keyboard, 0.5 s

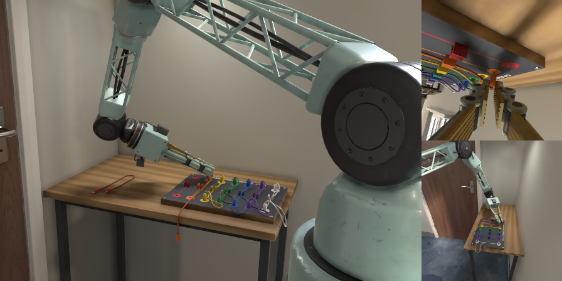R 0 426 1253, 87 46 16, -18 -1 98, 9. Base. Camera 1284, 1 25 97, 100 -3 0

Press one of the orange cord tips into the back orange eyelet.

> f9 w1 x9
